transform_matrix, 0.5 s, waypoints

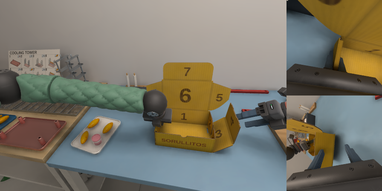R 796 -338 896, 23 73 -64, 34 -68 -65, 67. L 796 -22 826, 47 4 -88, 7 -100 0, 9. Camera 304 -144 1310, 78 30 -55, 30 -95 -9
right matrix: 0.911 0.341 0.231 0.796 0.067 -0.676 0.734 -0.338 0.407 -0.653 -0.639 0.896; gripper: 0.067
left matrix: 0.879 0.073 0.472 0.796 0.063 -0.997 0.037 -0.022 0.473 -0.003 -0.881 0.826; gripper: 0.009

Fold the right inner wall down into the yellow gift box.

right matrix: 0.905 0.345 0.249 0.792 0.066 -0.691 0.720 -0.243 0.420 -0.635 -0.648 0.880; gripper: 0.061
left matrix: 0.861 0.080 0.502 0.799 0.067 -0.997 0.044 -0.022 0.504 -0.004 -0.864 0.812; gripper: 0.007
